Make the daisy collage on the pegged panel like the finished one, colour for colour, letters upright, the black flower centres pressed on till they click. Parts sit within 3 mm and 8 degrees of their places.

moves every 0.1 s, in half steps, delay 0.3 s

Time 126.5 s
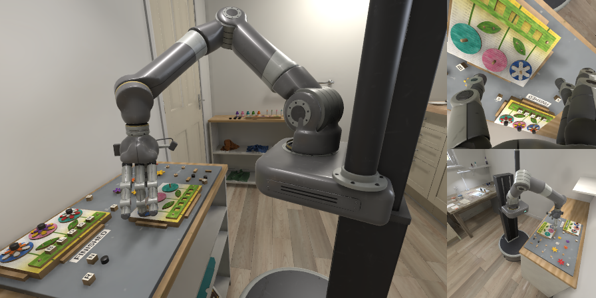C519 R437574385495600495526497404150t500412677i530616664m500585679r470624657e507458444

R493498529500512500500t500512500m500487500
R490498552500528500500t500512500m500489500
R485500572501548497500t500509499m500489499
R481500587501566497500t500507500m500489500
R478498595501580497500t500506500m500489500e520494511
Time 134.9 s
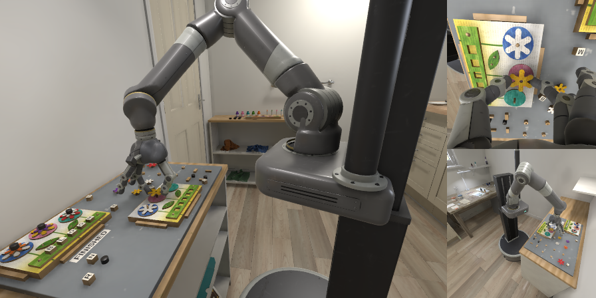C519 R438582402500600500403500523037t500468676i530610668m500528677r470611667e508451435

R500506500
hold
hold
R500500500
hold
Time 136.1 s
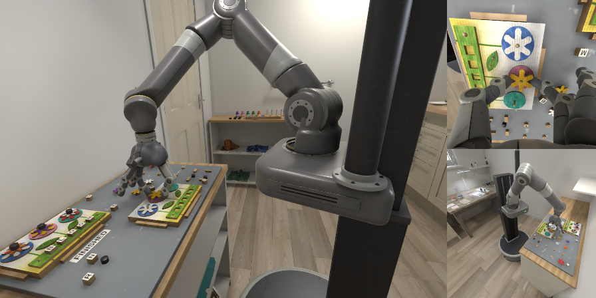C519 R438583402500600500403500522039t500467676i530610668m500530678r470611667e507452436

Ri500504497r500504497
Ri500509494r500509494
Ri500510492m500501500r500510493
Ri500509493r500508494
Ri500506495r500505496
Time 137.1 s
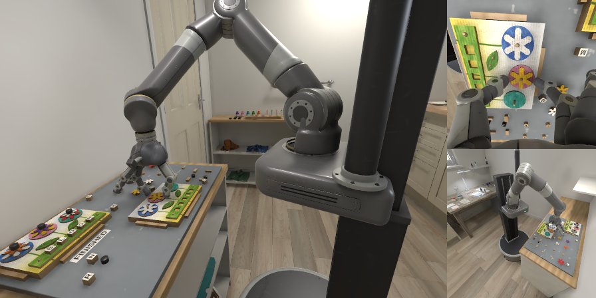C519 R438583402500600500403500522050t500462676i530624658m500535678r470624658e507451436

R460482598499534498500r500502498e506516530
R454496611499542498500e496526537
R452500617500548500500e490528533
R452500617501550502500
R452500617501552502500
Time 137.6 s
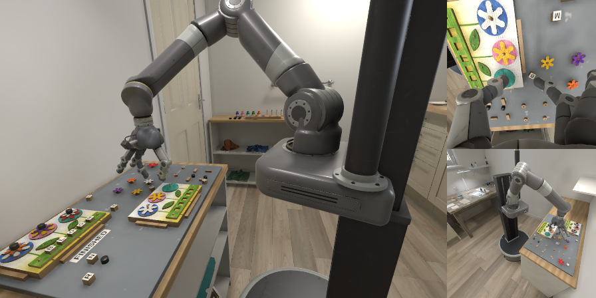C519 R431574420501600500409501542050t500462676i530624657m500535678r470623659e511450438

R452500617501554502500
R452500617503552501500
R454500616502548499500e471552523
R458504603500540500500
R462512593501532502500
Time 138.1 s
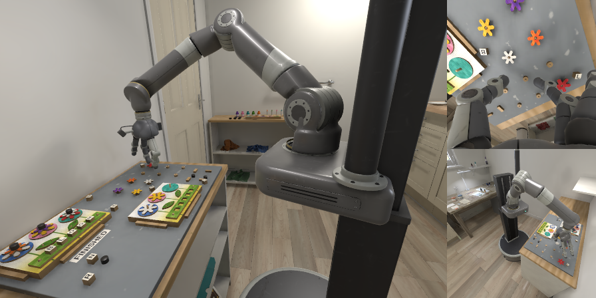C519 R419574452500600499440501580050t500462676i530624657m500535678r470623659e507459446

R470520572503522503500
R478530551503514501500
R488532527503508501500
R494528511
R499514503
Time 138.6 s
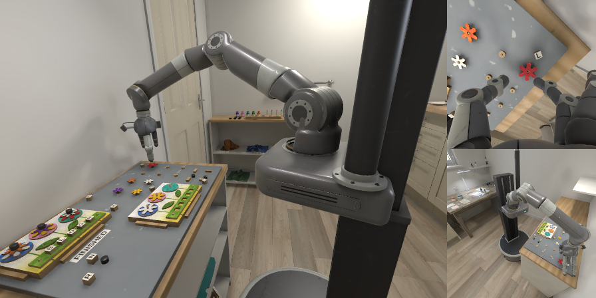C519 R409579479501600499469501595050t500462676i530624657m500535678r470623659e497477452

hold
hold
hold
hold
hold
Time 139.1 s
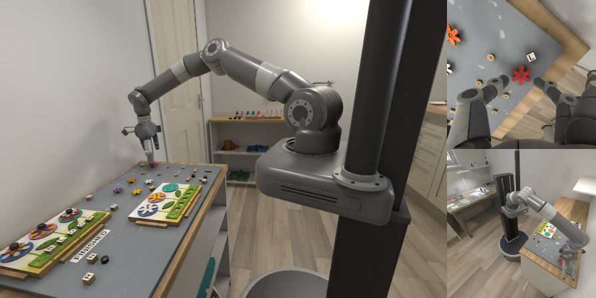C519 R408583480500600500470500596050t500462676i530624657m500535678r470623659e496479453

hold
R500510500500498500500
R500520500
R500526500
R501524497
R501518497
R500512500
hold
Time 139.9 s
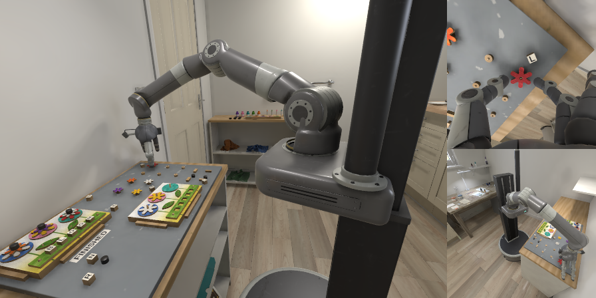C519 R408586480500600500470500595050t500462676i530624657m500535678r470623659e496480453

hold
Rt500504500m500496500r500502498
Rt500505500m500490500
Rt500505500m500495500
Rt500505500m500495500
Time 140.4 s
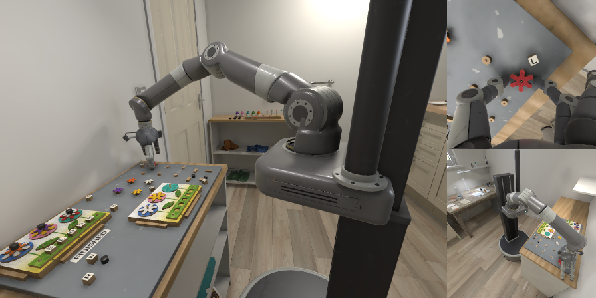C519 R408589480500600500470500595050t500462676i530624657m500535678r470623659e495482454

Rt500505500m500497500
Rt500502500m500500501
Rt500503499i500498502m500496499r500501499
Ri500494505m500495498r500499501
R500502500t500504499i500493506m500494498r500497502
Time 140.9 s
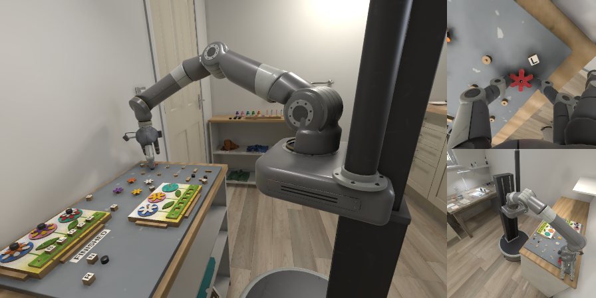C519 R408589480500600500470500595038t500468676i530624657m500529678r470622660e495482454

Ri500492506r500497502
Ri500492506m500495499r500498502
Rr500494504
hold
hold
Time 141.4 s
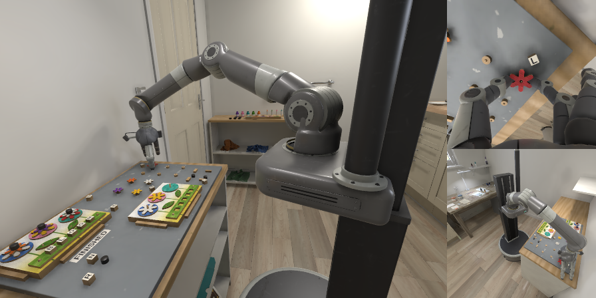C519 R408589480500600500470500595037t500468676i530616664m500528678r470618663e495482454

Ri500498501r500497502
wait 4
R500486500
R500468500
R503446492e514472496
R513438479
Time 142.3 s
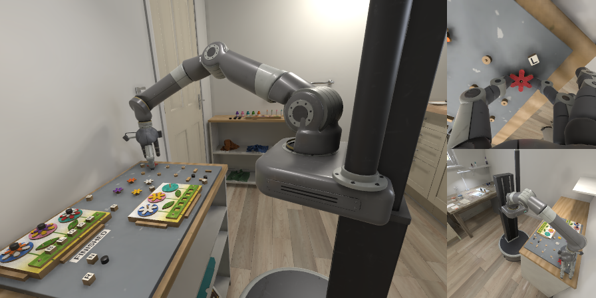C519 R408589480500600500470500595037t500468676i530610668m500528678r470610668e495482454

R533448451
R552466419
R562484401
R565496398e544436475
R564500396e539446474
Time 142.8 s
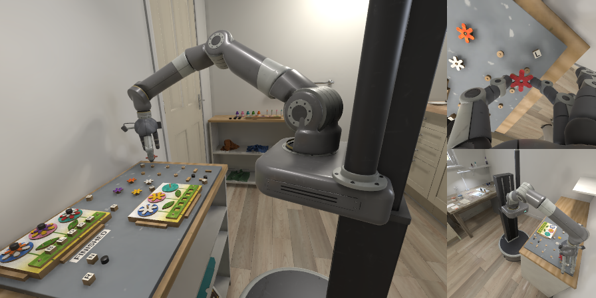C519 R413576472500600500470500595037t500468676i530610668m500528678r470610668e503466450

R565500398
R566500395
R563500399
R558502407
R551506417e517474473
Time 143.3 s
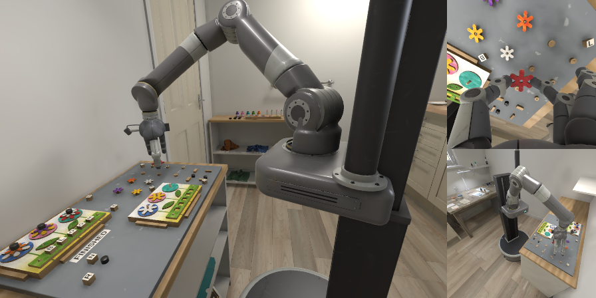C519 R428575446499600501470499595037t500468676i530610668m500528678r470610668e512453443

R541514434
R531522452
R518526471
R507524486
R503514497
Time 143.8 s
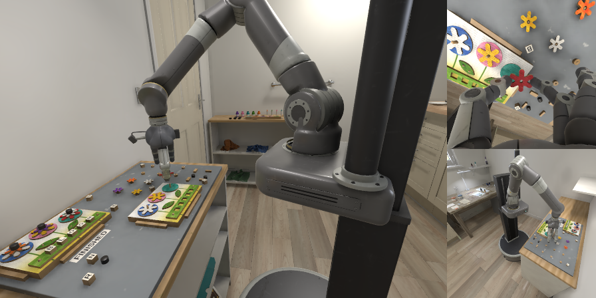C519 R443576422500600501470499595037t500468676i530610668m500528678r470610668e518443433

R502504499
hold
hold
hold
hold
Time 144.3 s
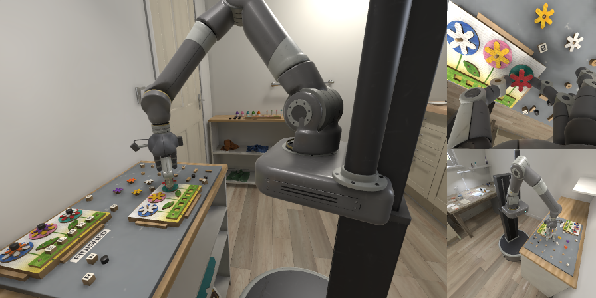C519 R446581418500600500470500595037t500468676i530610668m500528678r470610668e516444432

hold
R501502502500502500500
R499504503
hold
R500504500
R502506499
R500508500
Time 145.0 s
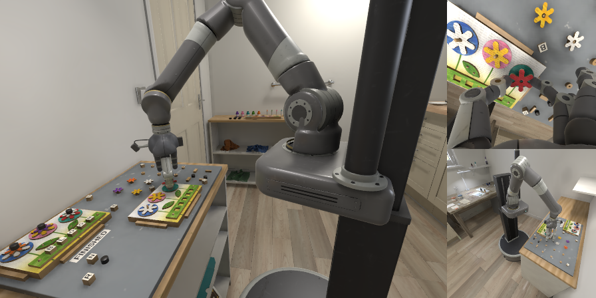C519 R445581418500600500470500596037t500468676i530610668m500528678r470610668e516444432

R500508500
R500508500
hold
hold
Rt500502499m500496499
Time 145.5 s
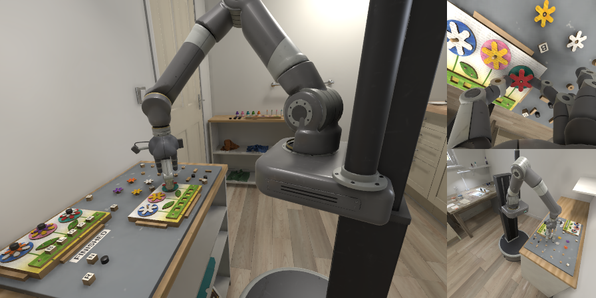C519 R446583418500600500471500596037t500468676i530610668m500528678r470610668e515445433

Rt500501500m500499500
Rt500499500m500501500
Rt500498500m500502500
Rt500497500m500504500
Rt500495500m500505500
Rt500497500i500507495m500506500r500507495
Rt500498500i500511493r500510492
Ri500510492m500502500r500511492
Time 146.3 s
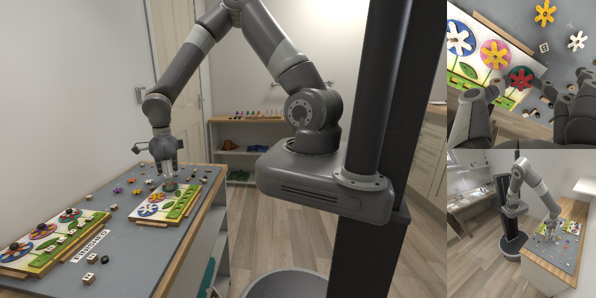C519 R446584418500600500470500596040t500466676i530610668m500530678r470610668e514445433

Ri500507494r500508494
Ri500505496
Rr500501499
Rr500501499
R500494500
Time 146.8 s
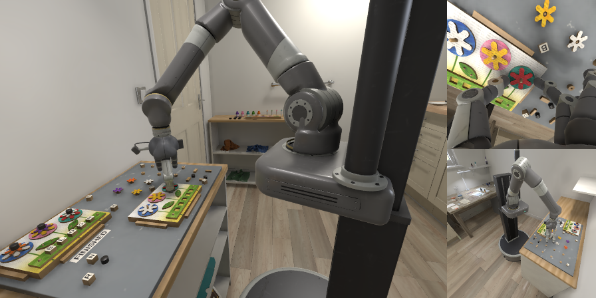C519 R446584418500600500470500596049t500463676i530621660m500535678r470623659e514445433

R500486500
R500476500
R500474500
R501484502
hold
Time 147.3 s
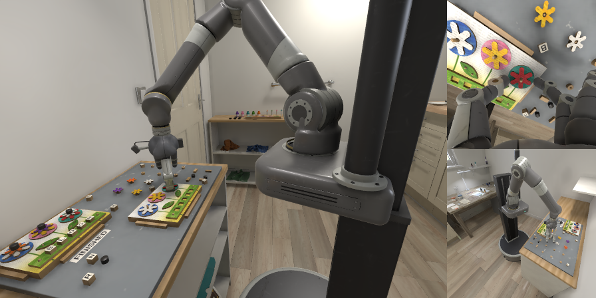C519 R445582418500600500470500595049t500463676i530625657m500535678r470623659e515444432

R500500500
hold
R498498501t500504500m500496500
R487488506
R474480511t500502500m500498500
R453482522t500504499i500497502m500496499r500499501
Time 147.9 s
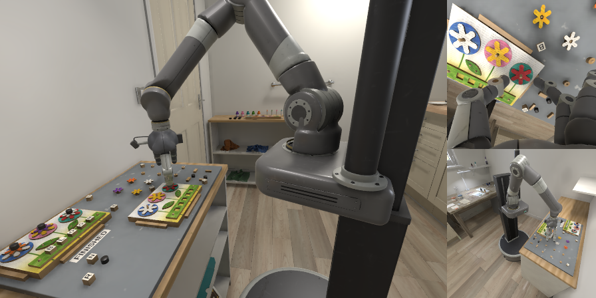C519 R446579418500600500470500596049t500463676i530625657m500535678r470623659e517442431

R434488533t500502500i500500499m500498500r500502498e469532524
R413494542t500503499i500498502m500496499r500499500
R402498547t500499500i500503498m500500501r500503497
R400500546t500499500r500505496
R402502547r500503497
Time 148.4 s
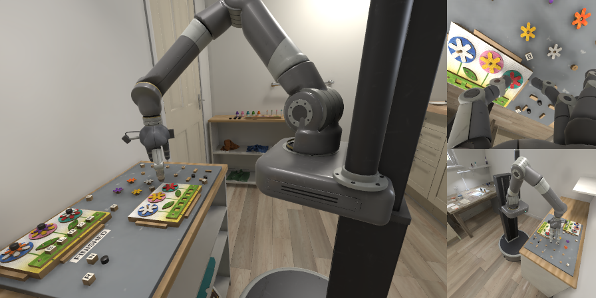C519 R433575424500600500470500596039t500468676i530623658m500530677r470622659e511449435

R410506543r500503497e445562513
R421512539
R440522528
R458530518
R478530510
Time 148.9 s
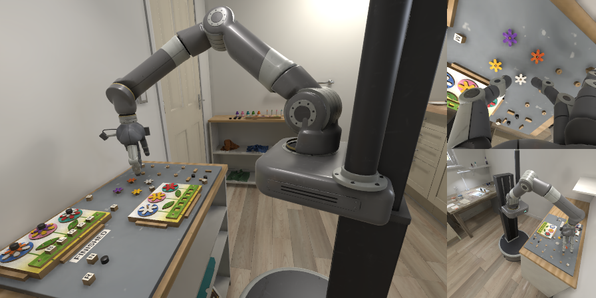C519 R410575436501600500470501596040t500468676i530624657m500530678r470623658e497462439

R492524506
R498514501
hold
hold
hold
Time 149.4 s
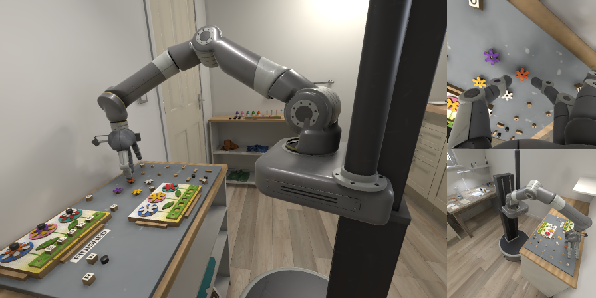C519 R400582441501600500470500596040t500468676i530624657m500530678r470624657e489472439

hold
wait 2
R501508502
R501518502500498500500
R501524502
R500524500
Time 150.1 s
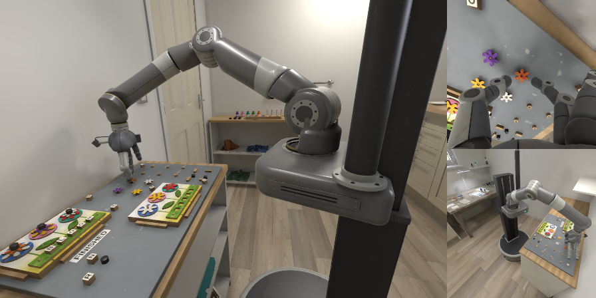C519 R399583441500600500470500596040t500468676i530624657m500530678r470624657e489472439

R500518500
R500512500
R500506500
hold
hold
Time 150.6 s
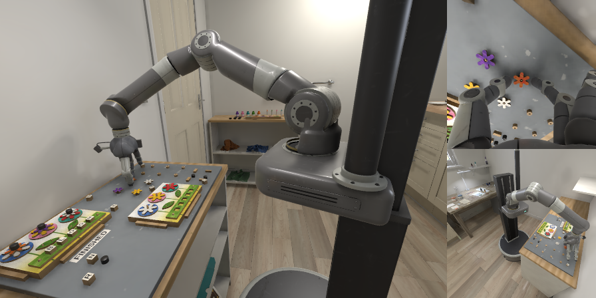C519 R399588441500600500470500595040t500468676i530624657m500530678r470624657e488475440

Rt500508500m500495500
Rt500510500
Rt500504500m500495500
Rt500504500m500495500
Rt500499500m500495500
Rt500502500i500499500m500496499r500499501
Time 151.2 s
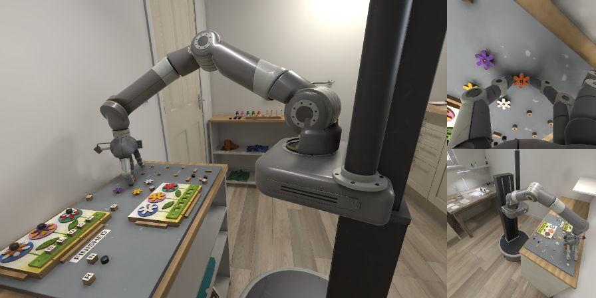C519 R399589441500600500470500595031t500473676i530624657m500527678r470624657e488475440

Rt500503499i500497503r500494505
Rt500505499i500496504m500496498r500493506
Ri500497502r500492506
Rt500504499i500497502m500496499r500493506
Rr500494505
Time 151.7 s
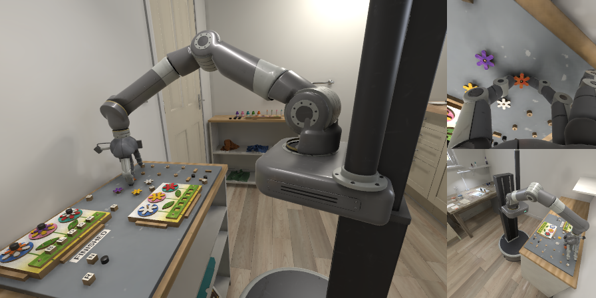C519 R399589441500600500470500595026t500474676i530621661m500524678r470621660e488475440

Ri500502498r500496503
Rr500501499
hold
Ri500505496r500500499
hold
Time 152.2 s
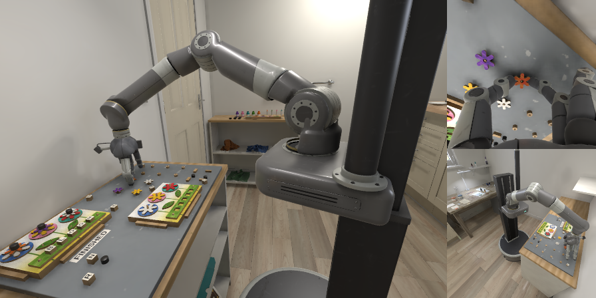C519 R399589441500600500470500595026t500475676i530612667m500524678r470613667e488475440

Rr500497502
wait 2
R500486500
R500468500
R504450494
R513442484499498498500e520468496
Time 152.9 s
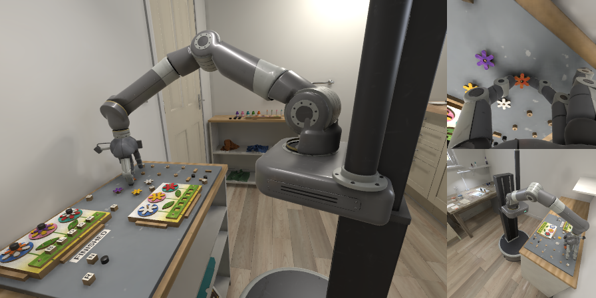C519 R400589441500600500470500595026t500475676i530612668m500524678r470611667e488475440

R529448457499492498500
R550464428500484500500
R561482410500476500500
R567494403499472498500
R567500403499470498500e527460482
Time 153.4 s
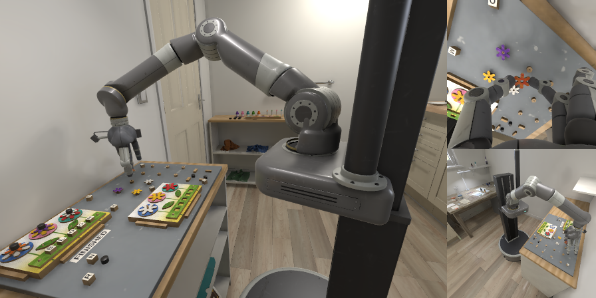C519 R406575432500600500464500593026t500475676i530612667m500524678r470611667e495463437

R567500403500470500500e525466483
R568500405499470498500
R564500407499472498500
R557502414497476499500
R551506426497480499500
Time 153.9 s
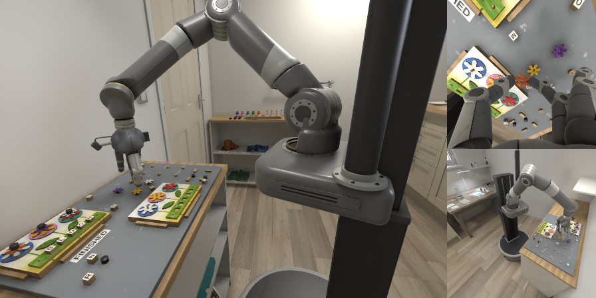C519 R422574408500600501441499581026t500475676i530612667m500524678r470611668e501453432

R542516441499486498500
R531522456499490498500e492502492
R518524475e487510501
R509522490e487510501
R503514497e494506501
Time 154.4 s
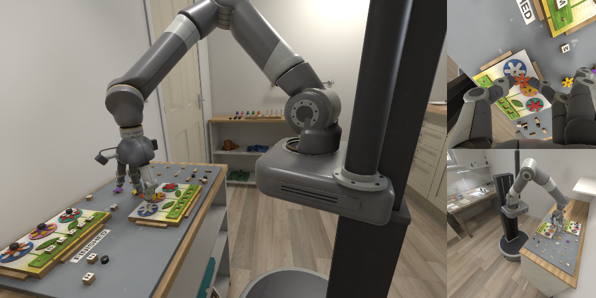C519 R435577387500600501427500568026t500475676i530612667m500524678r470611668e504447424

Re498502501
hold
hold
hold
hold
